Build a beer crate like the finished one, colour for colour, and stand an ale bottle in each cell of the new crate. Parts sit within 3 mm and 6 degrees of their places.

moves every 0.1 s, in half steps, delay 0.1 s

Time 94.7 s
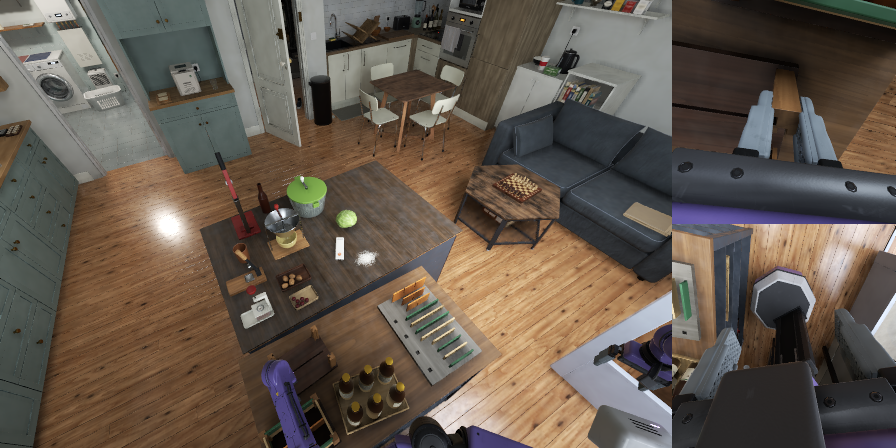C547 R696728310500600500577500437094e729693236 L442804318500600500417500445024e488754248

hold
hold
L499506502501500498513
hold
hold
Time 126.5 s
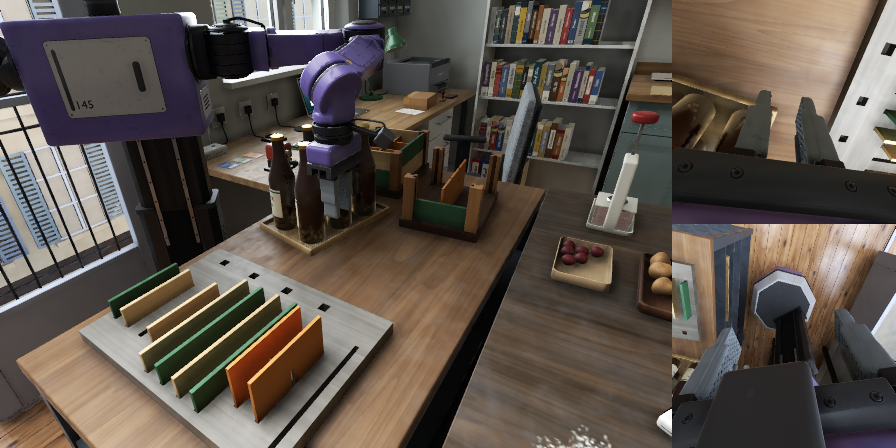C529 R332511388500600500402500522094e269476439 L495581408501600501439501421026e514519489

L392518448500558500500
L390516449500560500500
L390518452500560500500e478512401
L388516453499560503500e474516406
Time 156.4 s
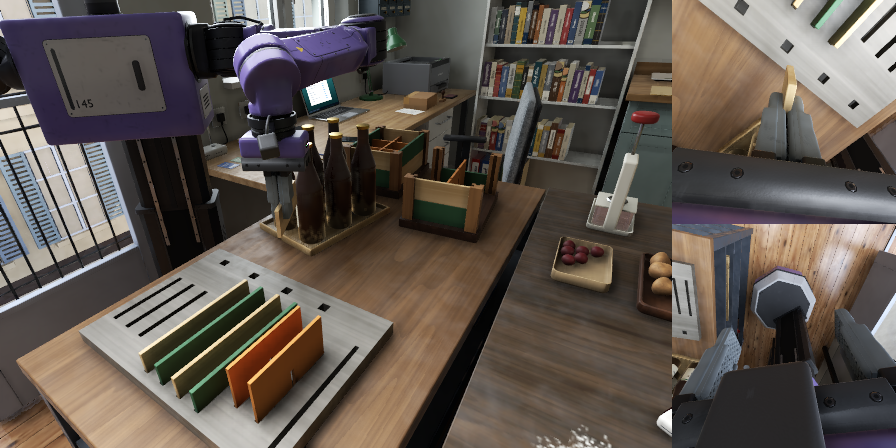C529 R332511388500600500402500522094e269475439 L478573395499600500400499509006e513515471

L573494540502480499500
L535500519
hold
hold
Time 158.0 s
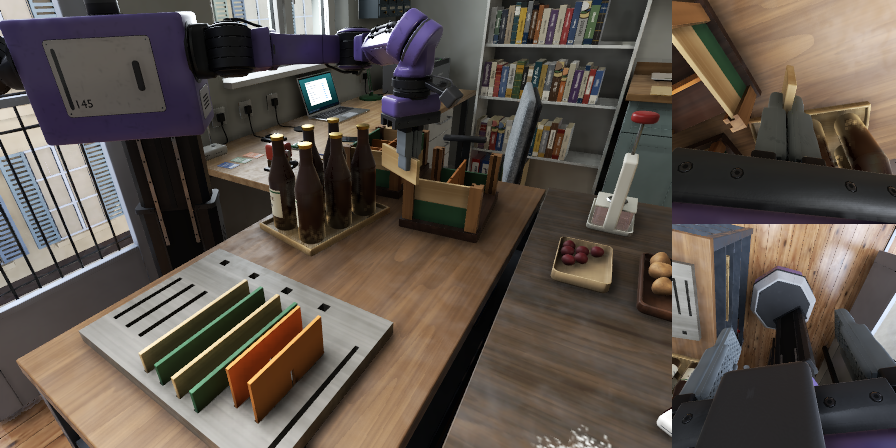C529 R332511388500600500402500522094e269476439 L533568430500600500410499456006e510522510

L593490584502470499500
L591488585500470500500
L590488588500470500500
L590490591499470498500
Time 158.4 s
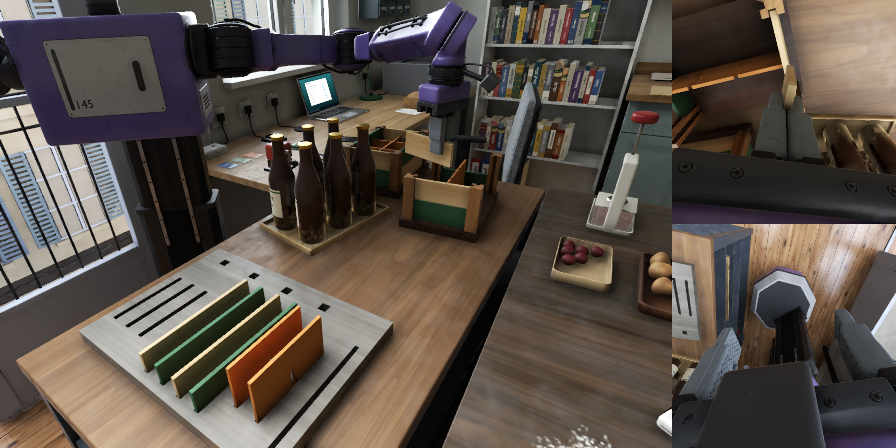C529 R332511388500600500402500522094e269476439 L551566446499600500421499439006e507523516

L588490592501470497500
L586490593501470497500
L582492593502470499500
L577500594502470499500
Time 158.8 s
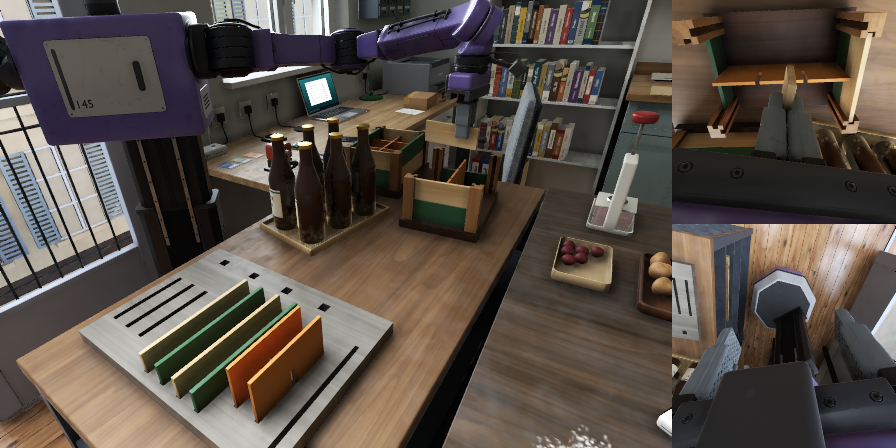C529 R332511388500600500402500522094e269476439 L568564463499600499435499424006e506524519

L571510588502472499500
L554526566502480499500
L533538539501488497500
L514536515
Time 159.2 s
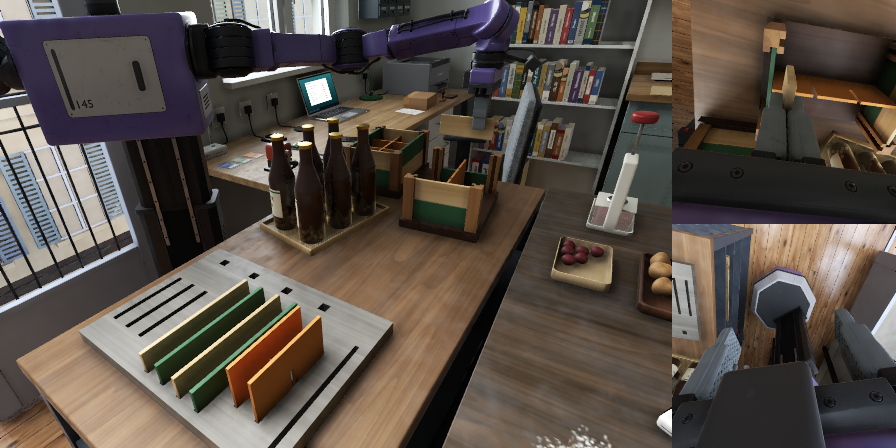C529 R332511388500600500402500522094e269476439 L581566480499600500449499414006e507523517

L505524504
hold
hold
hold
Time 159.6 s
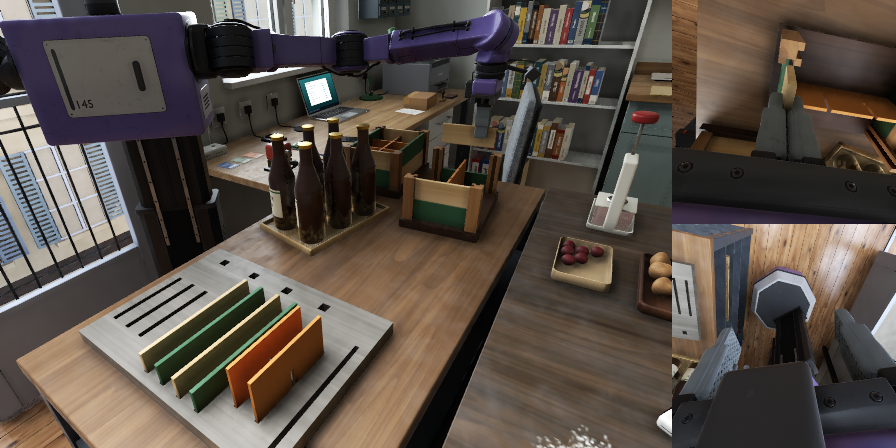C529 R332511388500600500402500522094e269476439 L583571482500600500451500413006e507525517

L499508498
L501516497
L500518500
L500516500
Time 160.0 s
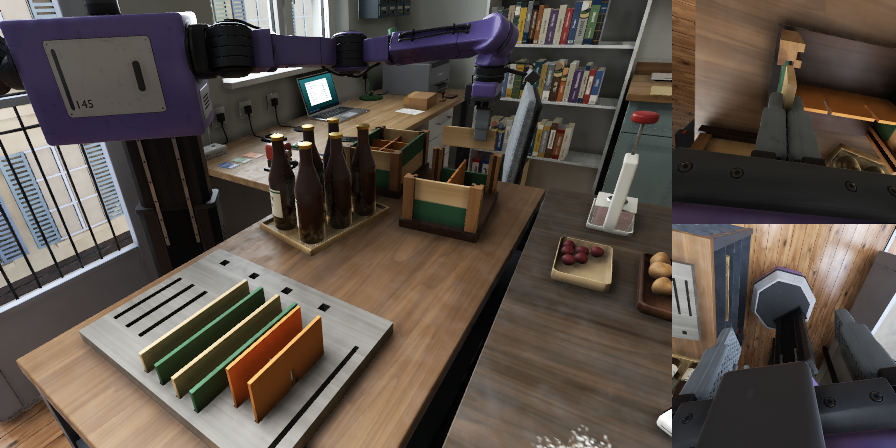C529 R332511388500600500402500522094e269476439 L583573482500600500451500413006e507525517

L500518500
L500522500
L500518500
hold
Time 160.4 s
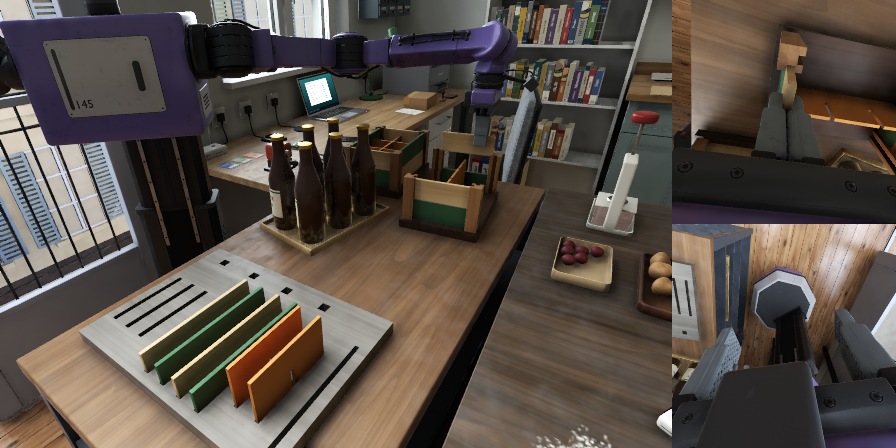C529 R332511388500600500402500522094e269476439 L583576482500600500451500413006e507526517

hold
hold
L498516501
L498534501
L500550500
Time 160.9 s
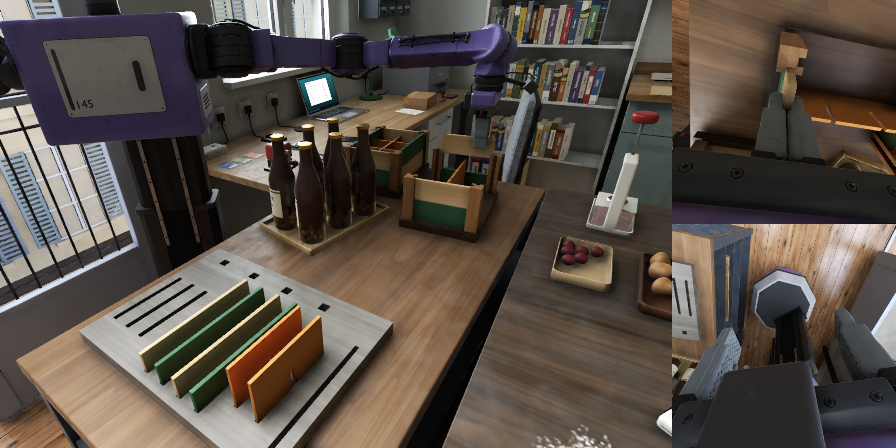C529 R332511388500600500402500522094e269476439 L583578482500600500451500413006e507526517

L500552500
L500540500
L500522500500500500511
hold
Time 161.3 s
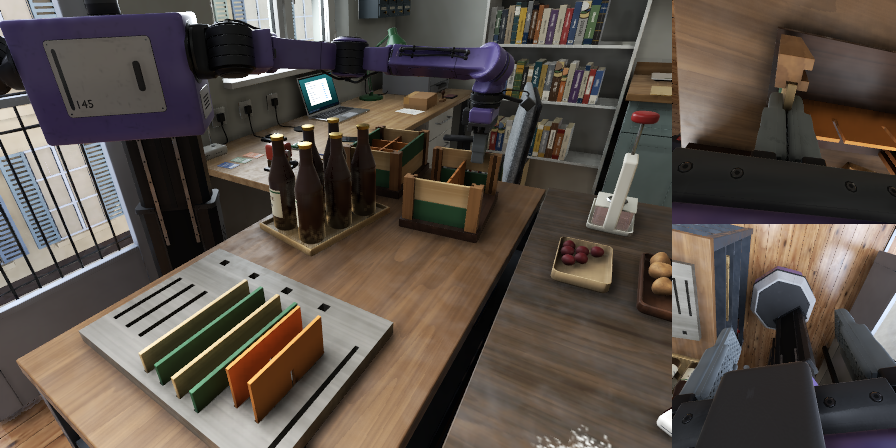C529 R332511388500600500402500522094e269476439 L583587482500600500451500413006e507528517

hold
L499500498
hold
L500500500
hold
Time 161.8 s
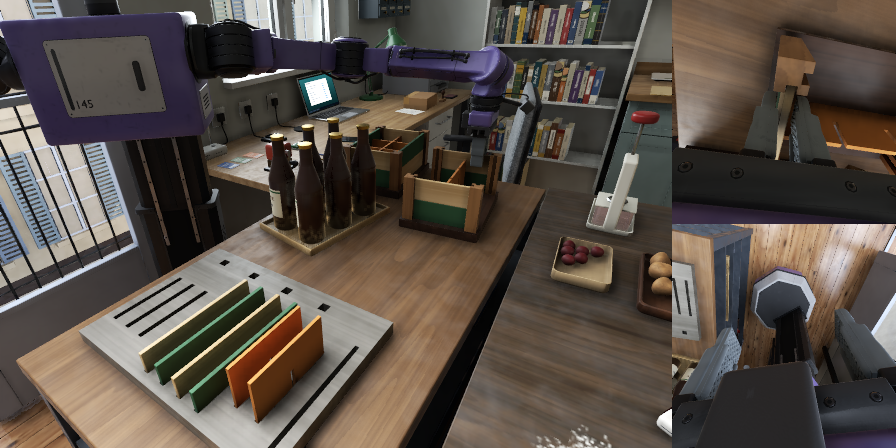C529 R332511388500600500402500522094e269476439 L583588482500600500451500413017e507528516

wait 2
L500480500
L500454500
L498420497
L490400492500502500500e499484505
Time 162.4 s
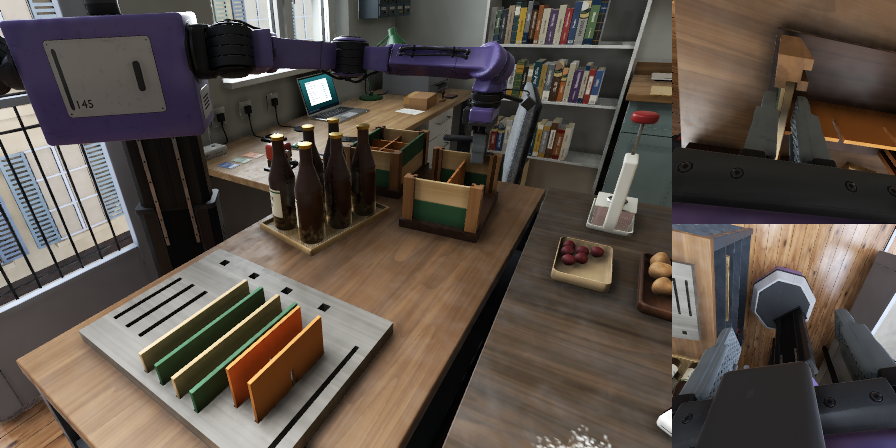C529 R332511388500600500402500522094e269476439 L583584482500600500451500413017e507527517

L472402473500510500500e496486509
L451420450500518500507e494490513
L432458429500526500500e491496517
L420494417501528502500
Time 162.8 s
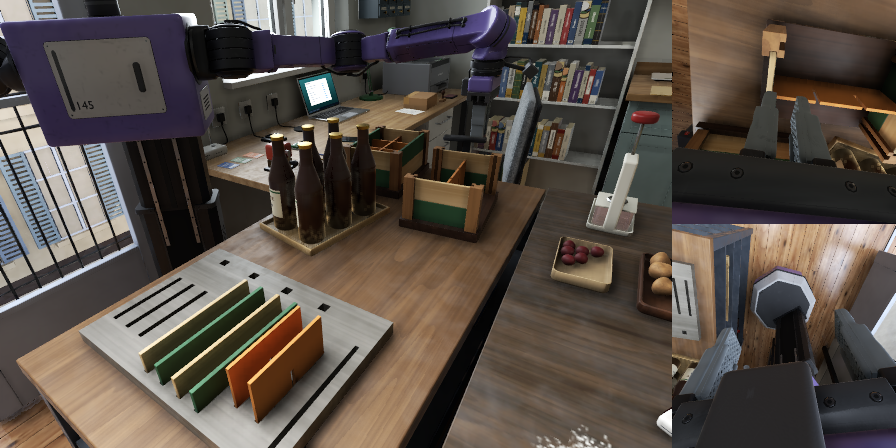C529 R332510388500600500402500522094e269476439 L579567477501600500446500416024e506524518

L414516412501530502500
L414520407499532503500
L413522410498532501500
L412522408498532501500
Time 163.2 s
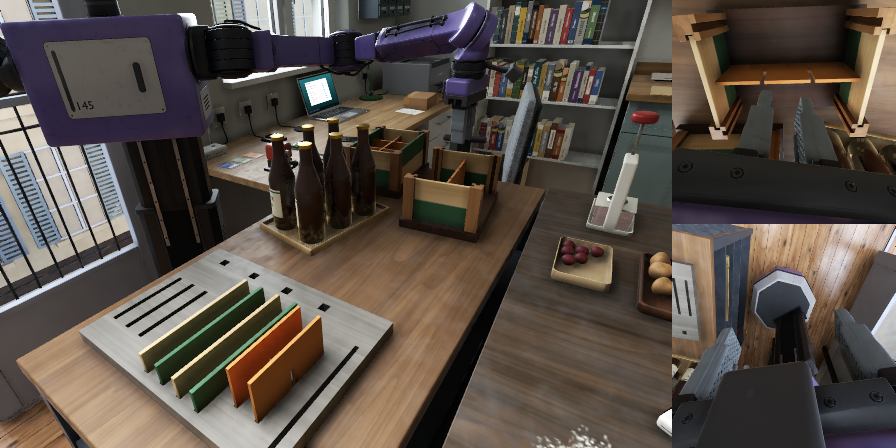C529 R332511388500600500402500522094e269476439 L564567461501600500431501427024e505524521

L410522409499532503500
L412522408499532503500
L412522408501532502500
L413520410500532500500
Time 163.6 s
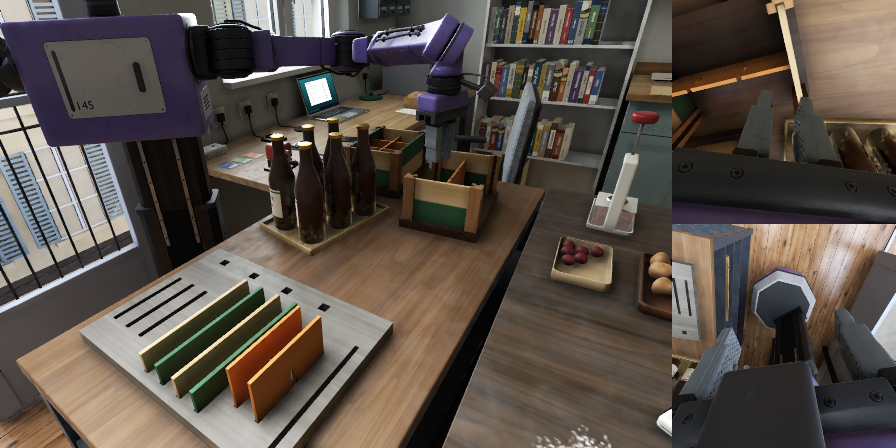C529 R332511388500600500402500522094e269476439 L548571444500600500418500443024e507524517

L413520410498532501500
L414520412498532501500
L414520412498532501500
L414520412500532500500
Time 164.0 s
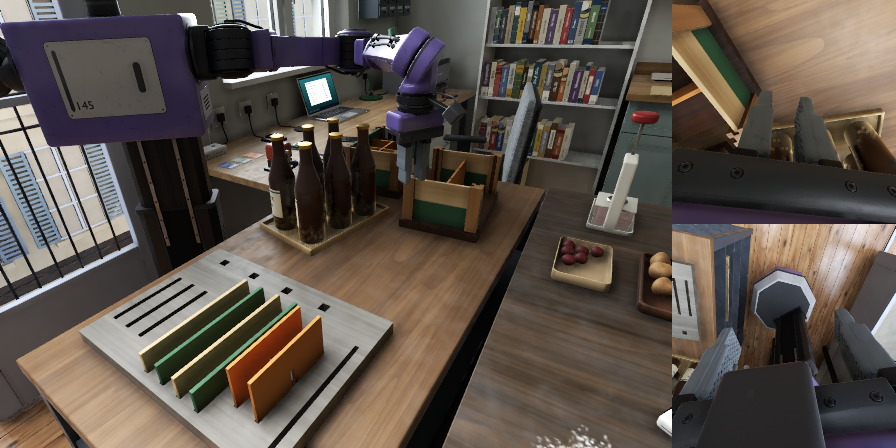C529 R332511388500600500402500522094e269476439 L531575427500600500408500461024e510523509

L413520410500530500500
L415518409498530501500
L416520411498532501500
L416520411498532501500
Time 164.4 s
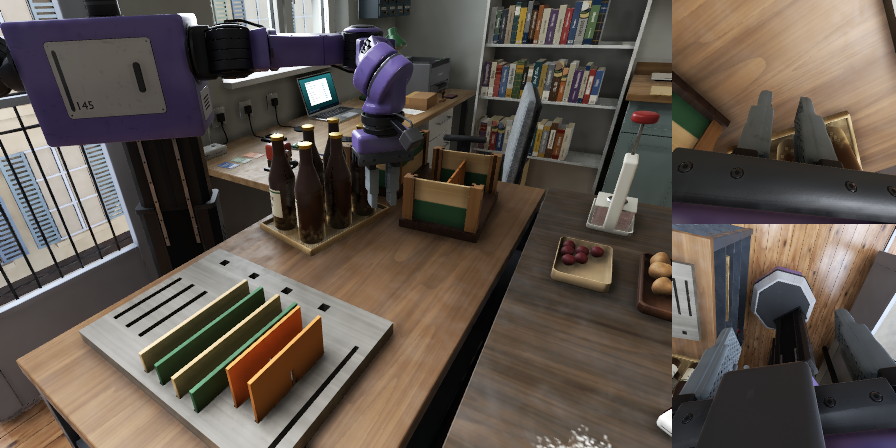C529 R332511388500600500402500522094e269476439 L515579410501600500402501481024e514520494

L414520412500532500500
L414518412500530500500
L414520412498530501500
L415520409498532501500
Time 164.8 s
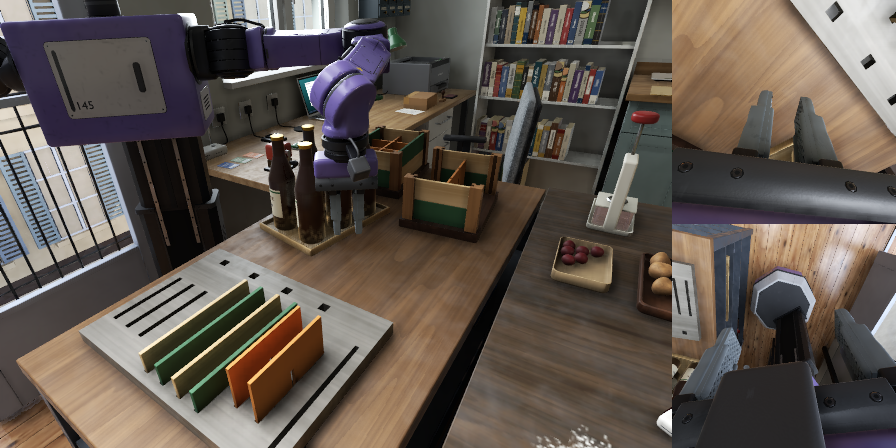C529 R332511388500600500402500522094e269476439 L499583394501600501400501502024e514517475

L415520409498532501500
L416518411498532501500
L416518411498530501500
L416518411498532501500
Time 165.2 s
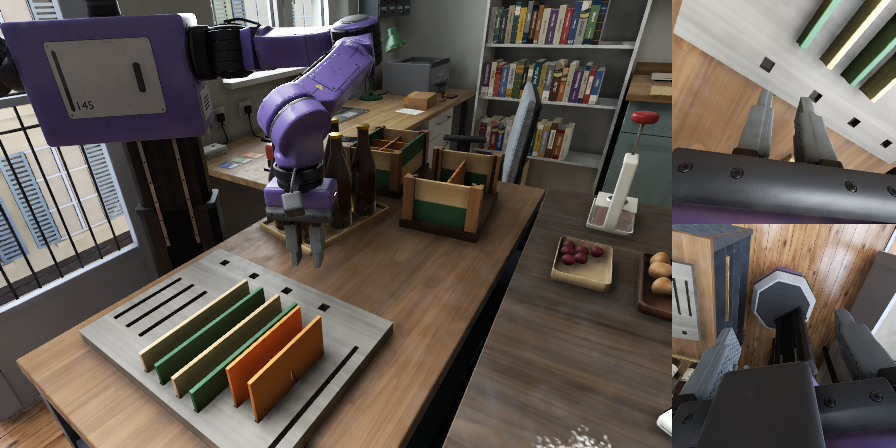C529 R332511388500600500402500522094e269476439 L483587377500600500402500522024e508516455

L415520409498532501500e435514404
L415520409498532501500e427520406
L416520411500530500500e416522411
L419518416497530499500e413522422
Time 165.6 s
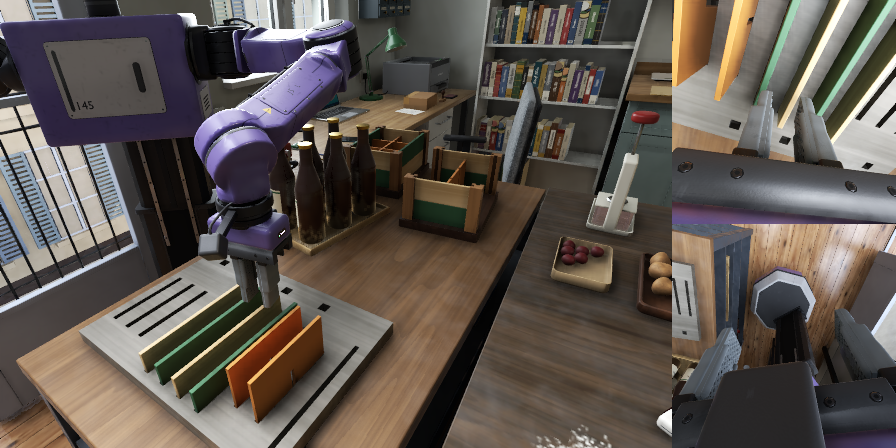C529 R332511388500600500402500522094e269476439 L467590360500600501409499542024e496517437

L433514428497524499500e423520441
L452510447497518499500e439520457
L475506471e464510479
L493502488498504501500
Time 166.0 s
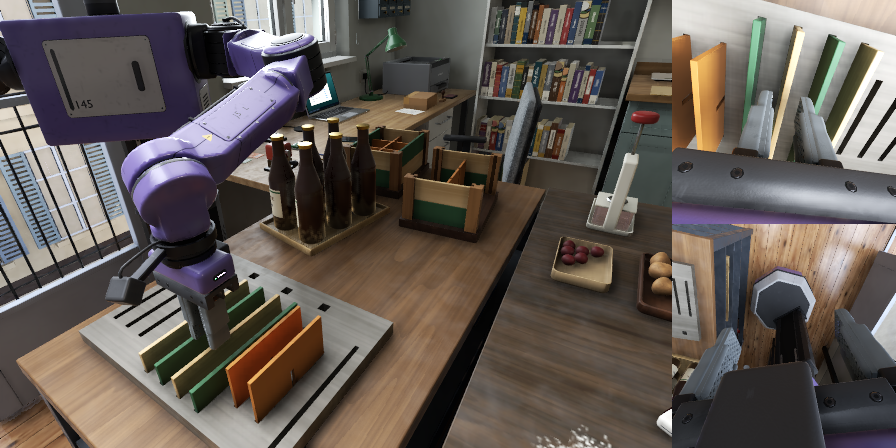C529 R331511387500600500402500522094e269476439 L454593346500600501417500556024e481521424

hold
hold
hold
hold
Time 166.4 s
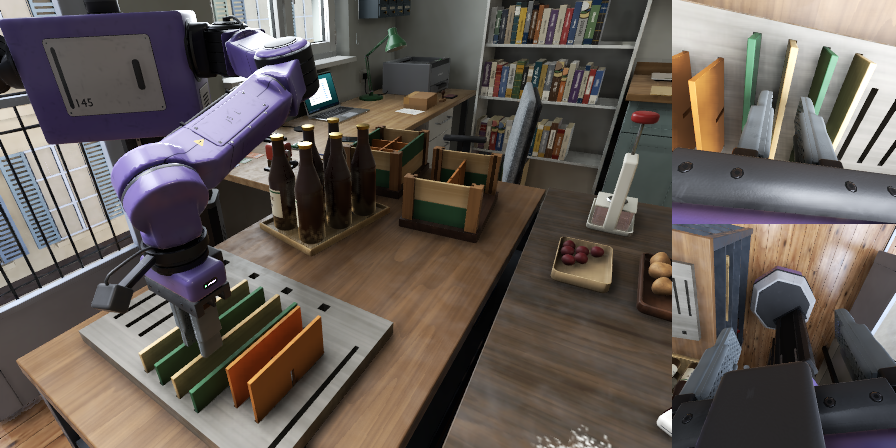C529 R332511388500600500402500522094e268475439 L453594345499600500418500558024e479522423

hold
L500516500
L501534502
L501548502
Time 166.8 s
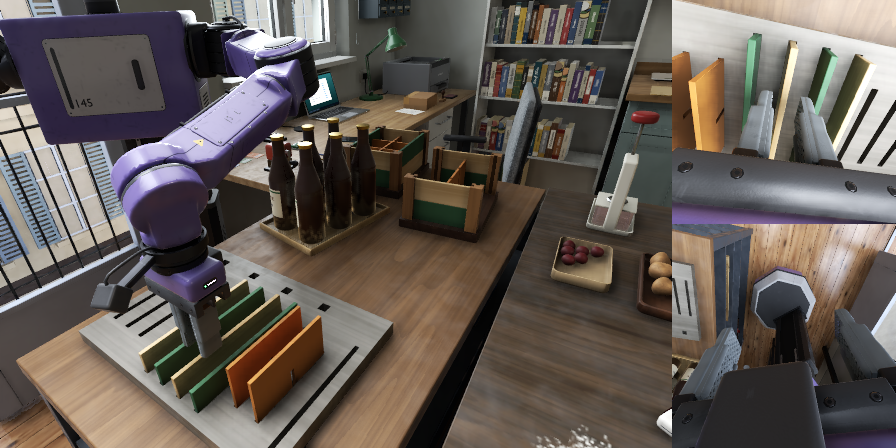C529 R332511388500600500402500522094e268475439 L453594345499600500418500557024e479522423

L500544500
L502530499499500498500
L500516500499500498476
hold
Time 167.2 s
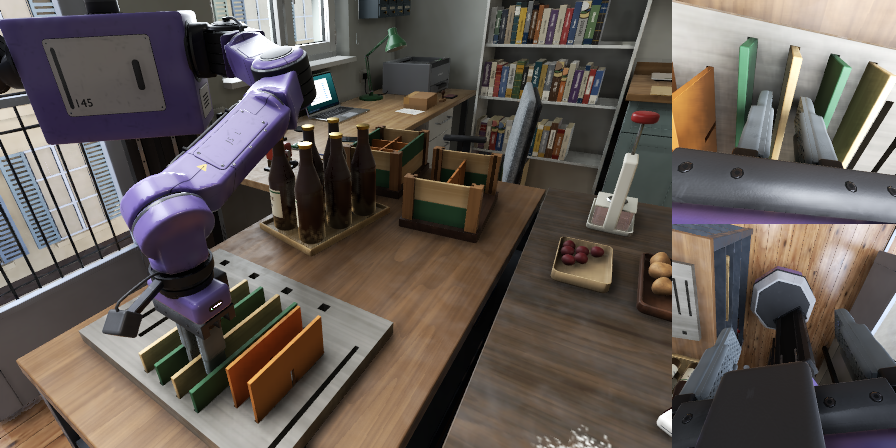C529 R332511388500600500402500522094e268475439 L453602345500600500418500557024e477525422

L500500500500500500500
hold
L500496500
L500478500
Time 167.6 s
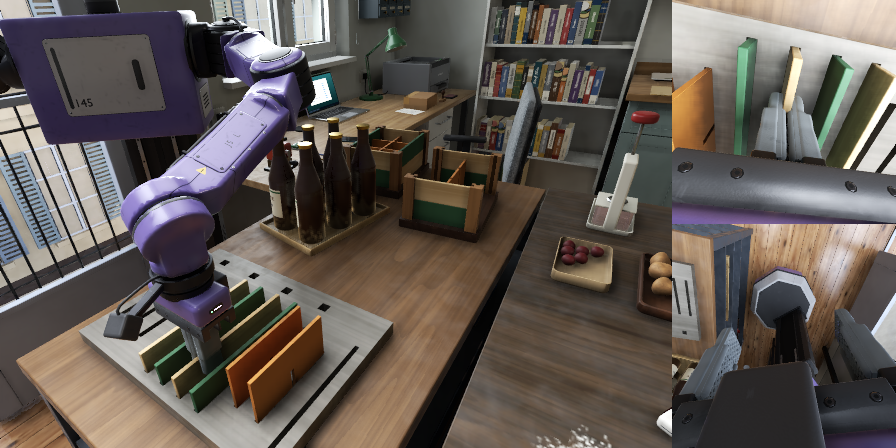C529 R332511388500600500402500522094e268475439 L453603345500600500418500558006e477526422

L501454502
L502422503500498500500e520466509
L508398509500494500500e526458512
L527396526500480500500
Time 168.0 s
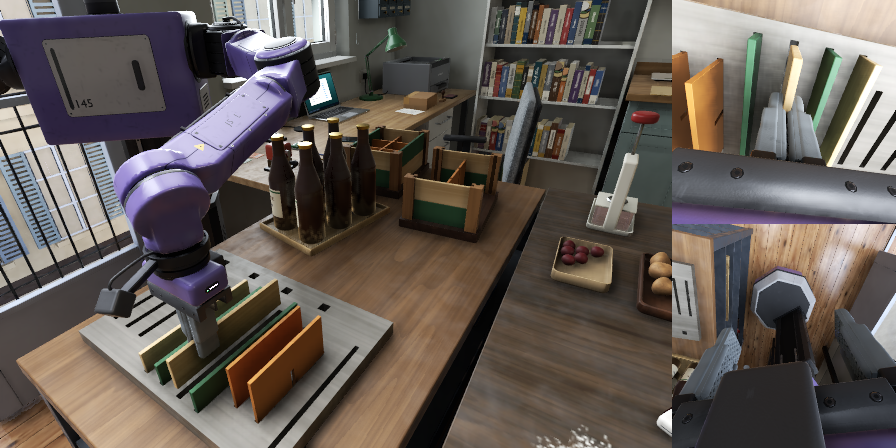C529 R332511388500600500402500522094e269475439 L453593345500600499418501557006e479522423

L551410546503464501500
L572438566503450501500
L585458575503444501500
L590476579502440499500
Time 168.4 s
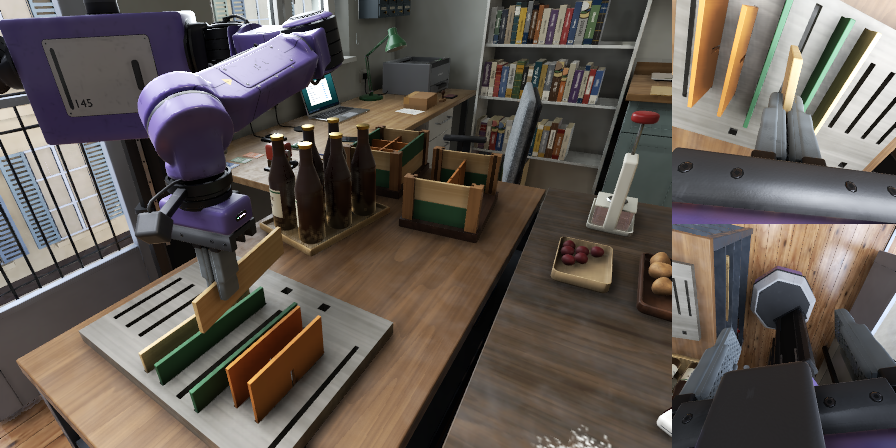C529 R332511388500600500402500522094e269475439 L463578354500600499407500536006e490513431

L588484580503438501500e568494585
L586490581503436501500e560500585
L588490580503436501500
L588490580502438499500
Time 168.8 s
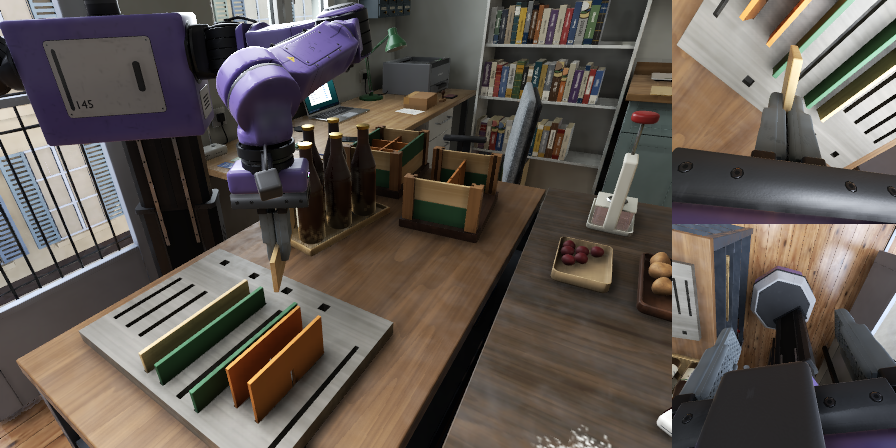C529 R332511388500600500402500522094e269476439 L479574369500600500400500497006e503510446

L589490582502438499500
L589490582500438500500
L590490579500438500500
L590490579502438499500
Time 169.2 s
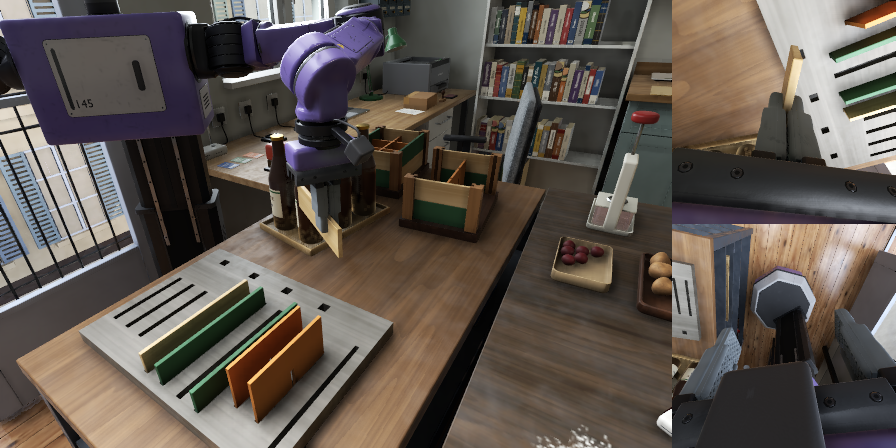C529 R332511388500600500402500522094e269475439 L495572383500600499409500458006e511511464

L588490580503438501500
L588492580503436501500
L588492580502436499500
L591490581502438499500
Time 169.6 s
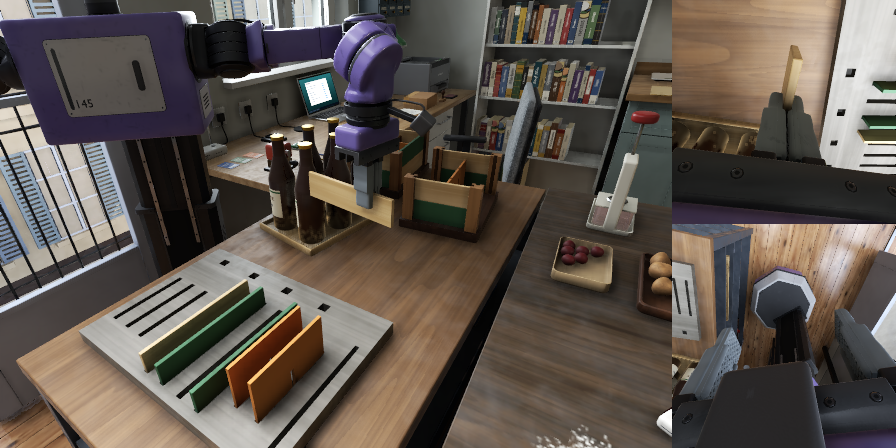C529 R332511388500600500402500522094e269475439 L512571398500600500433499426006e514515480

L591490581502438499500
L589490582500438500500
L588490580502438499500
L588490580502438499500
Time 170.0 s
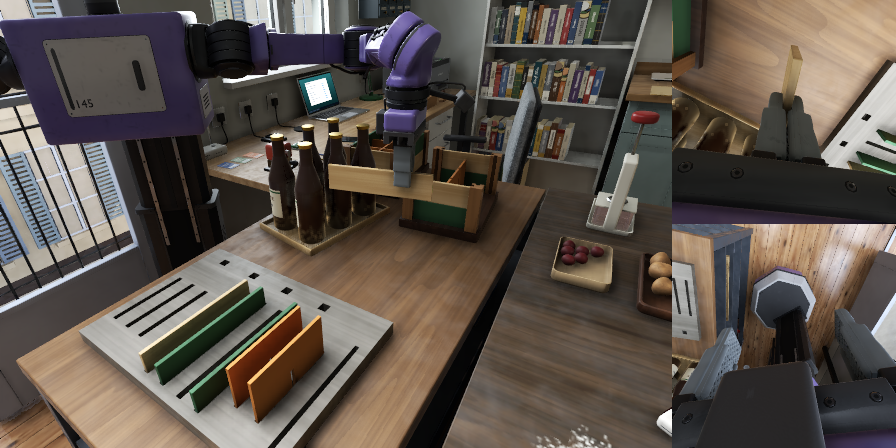C529 R332511388500600500402500522094e269475439 L528569413500600499467499405006e514521494

L588490580502436499500
L591490581500436500500
L591490581500438500500
L588490580502438499500
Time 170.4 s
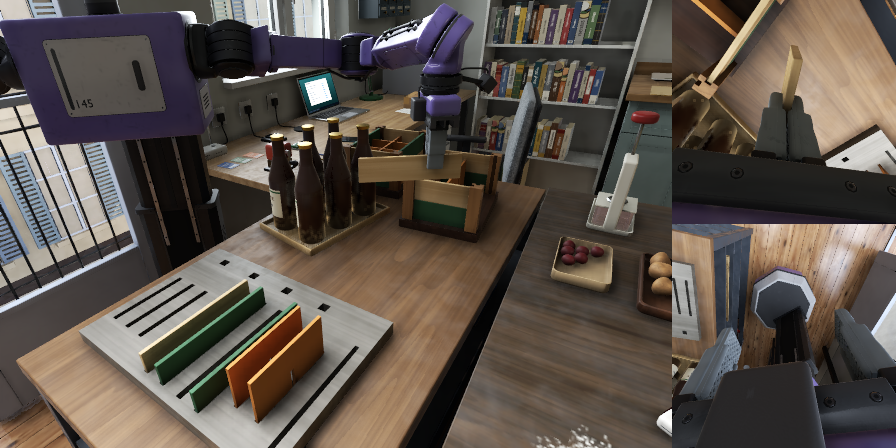C529 R332511388500600500402500522094e269475439 L545567428500600499508499400006e512525503

L588490580502438499500
L587490578502438499500
L588490580500438500500
L587490578500440500500
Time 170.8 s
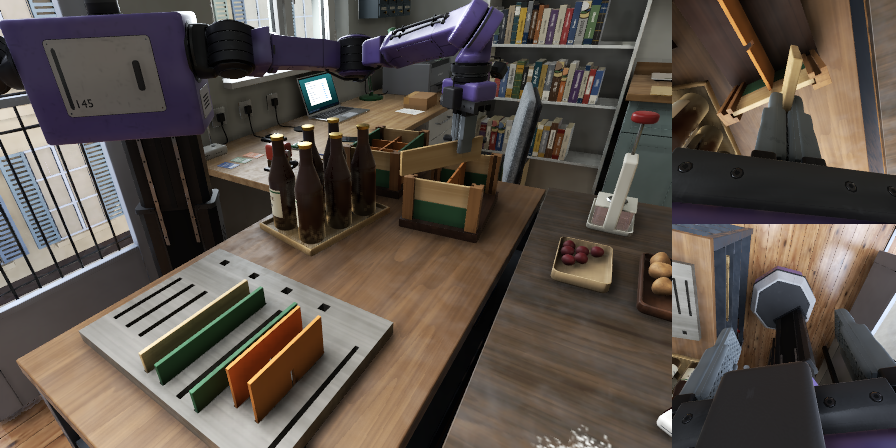C529 R332511388500600500402500522094e269475439 L561565443500600500546500411006e510526508

L587492578502440499500
L586502577502440499500
L581514573502442499500
L562526556501456497500
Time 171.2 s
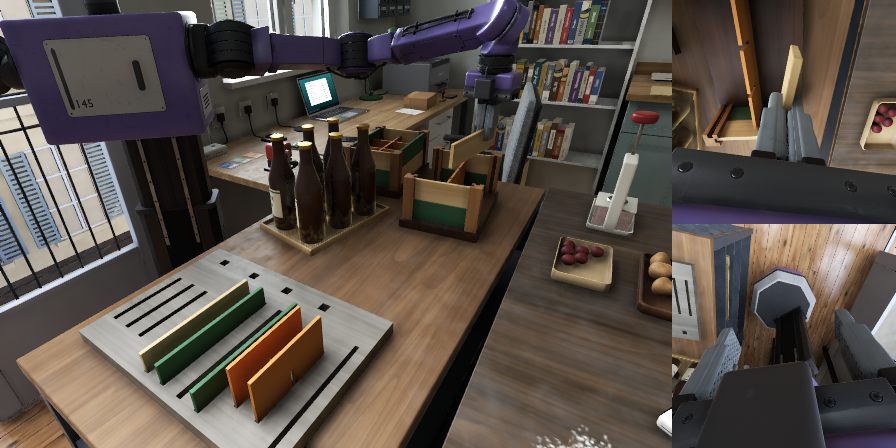C529 R332511388500600500402500522094e269475439 L577564458499600500577501436006e511525507

L541532536501472497500
L520530518501486497500
L509520507
L503510501
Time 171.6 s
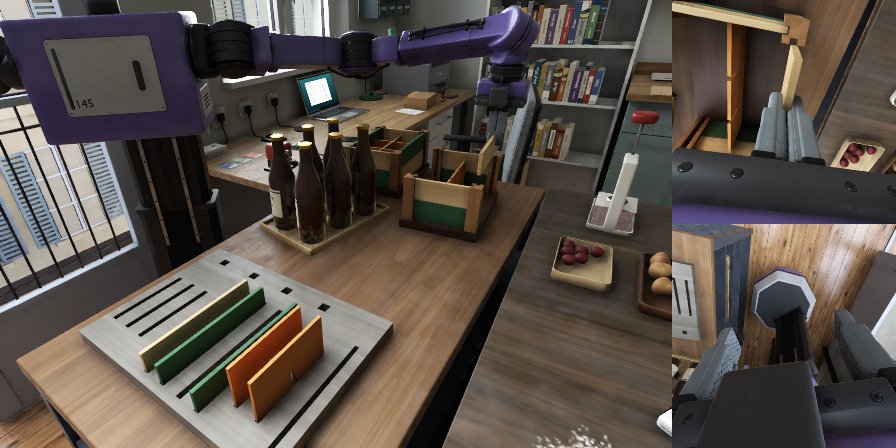C529 R332511388500600500402500522094e269475439 L585570464500600500587500451006e511524505

hold
hold
hold
L498508501
L498516501
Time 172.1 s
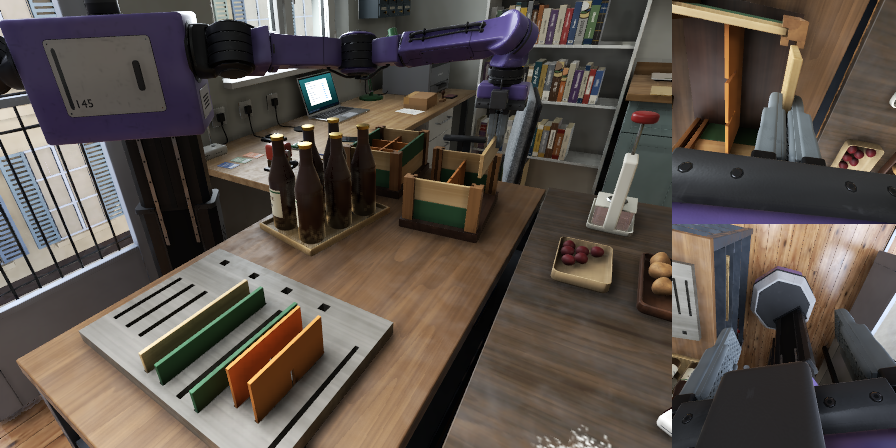C529 R332511388500600500402500522094e269475439 L585571464500600500587500451006e512524505

L499518503
L500516500
L500518500
L500522500
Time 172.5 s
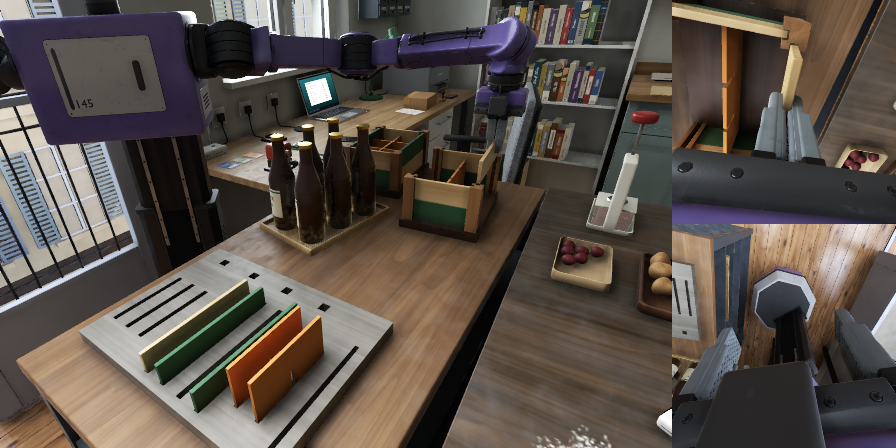C529 R332511388500600500402500522094e269475439 L585574464500600500587500451006e511525505

L498518501
hold
hold
hold
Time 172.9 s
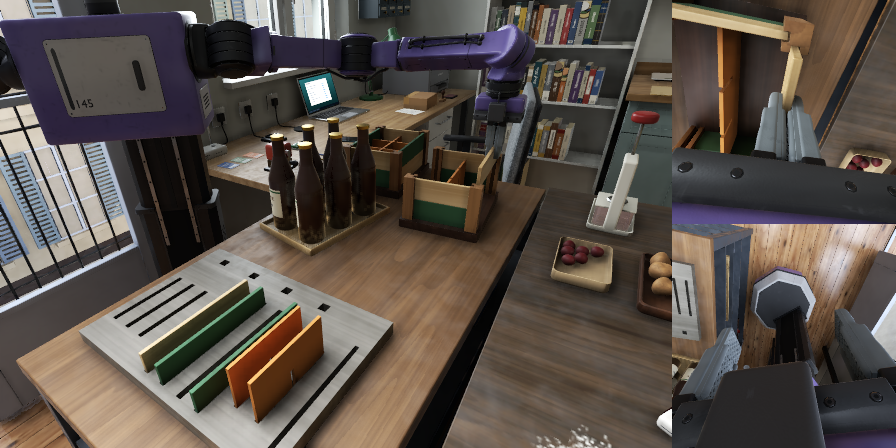C529 R332511388500600500402500522094e269475439 L585577464500600500587500451006e511525505

L500512500
L500530500
L500550500
L500560500
L500566500
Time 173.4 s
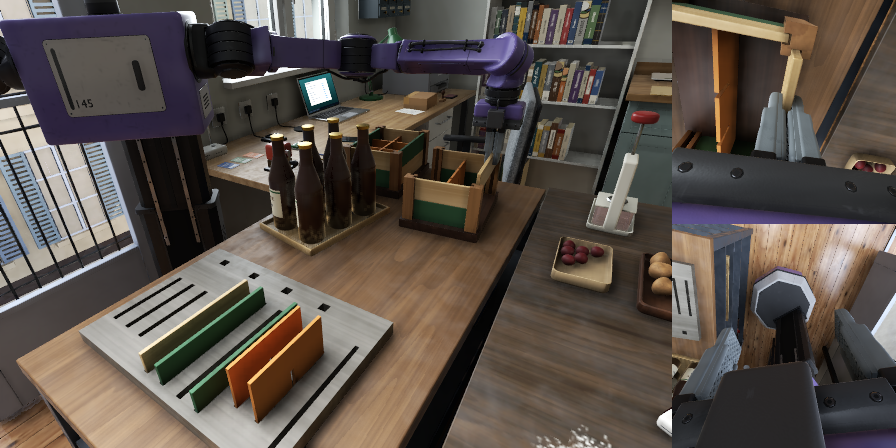C529 R332511388500600500402500522094e269475439 L585582464500600500587500451006e511526505

L500568500
L500562500
L500554500
L500536500
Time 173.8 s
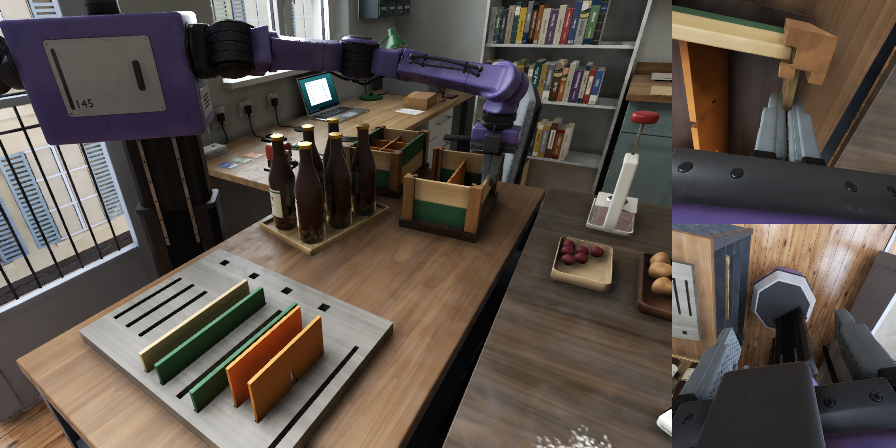C529 R332511388500600500402500522094e269475439 L585595464500600500587500451006e512526504

L500520500500500500511
hold
hold
L500500500
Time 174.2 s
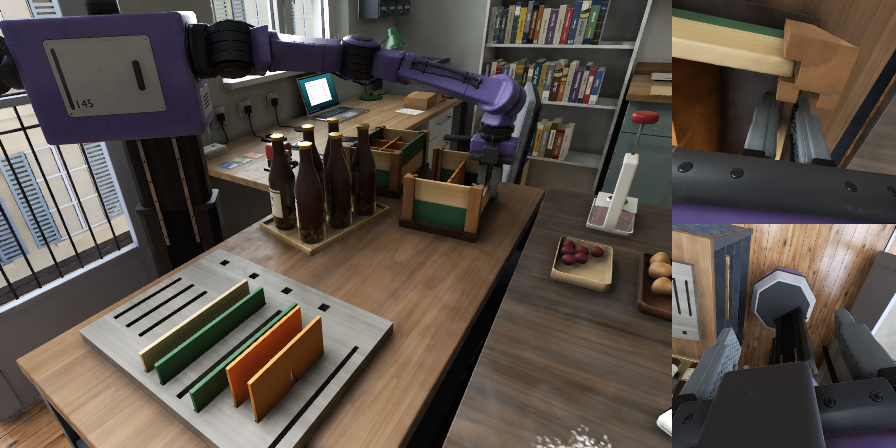C529 R332511388500600500402500522094e269475439 L585600464500600500587500451017e512526502

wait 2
L500478500
L497452499
L492418495498504501500
L482398490500510500507
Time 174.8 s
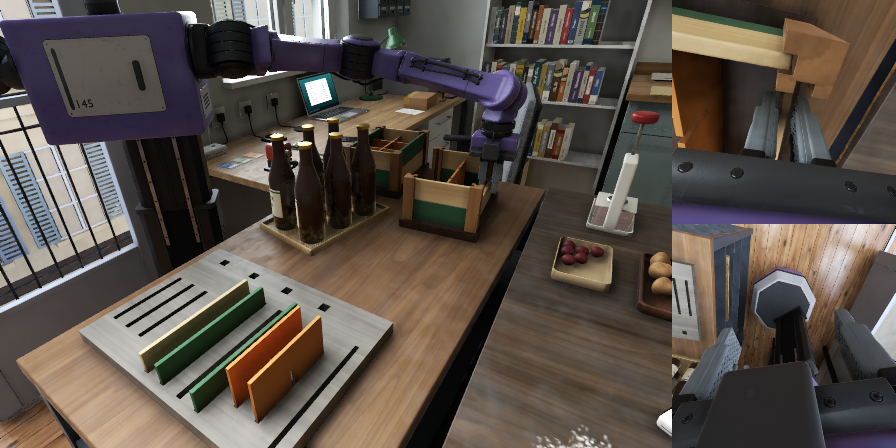C529 R332511388500600500402500522094e269475439 L585596464500600500587500451017e512526503

L459400471500526500500
L433420451500542500500
L412450436500554500500
L404474429500560500500
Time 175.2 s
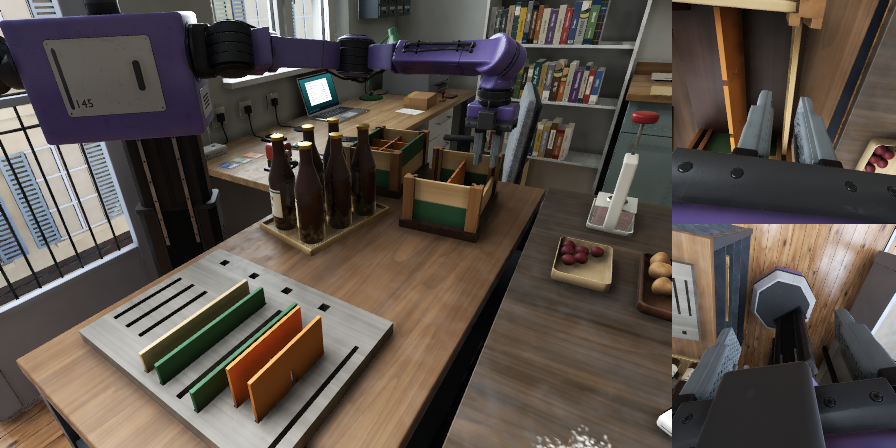C529 R332511388500600500402500522094e269475439 L578579459501600500579499439024e510526509

L400492427501562502500e494512513
L400500427501564502500
L399504425501564502500
L399504425501564502500
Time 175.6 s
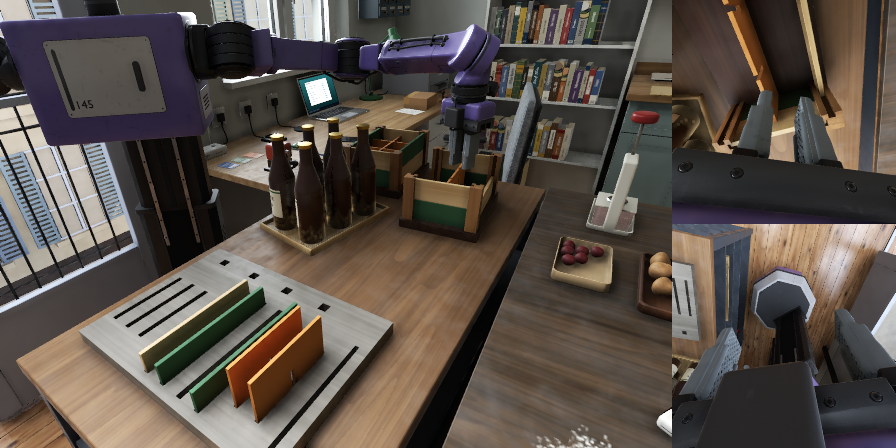C529 R332511388500600500402500522094e269476439 L560575446501600500550499413024e508528512

L399504425499564503500
L399504425499564503500
L399504425499562503500
L399504425501562502500
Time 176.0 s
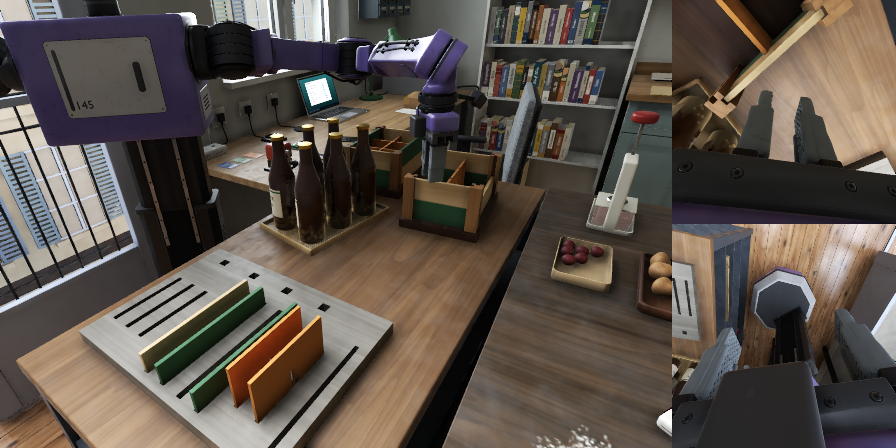C529 R332511388500600500402500522094e269476439 L542576433501600500511500401024e509528510

L400504427500562500500
L400504427498562501500
L401504429498562501500
L401504429499562503500
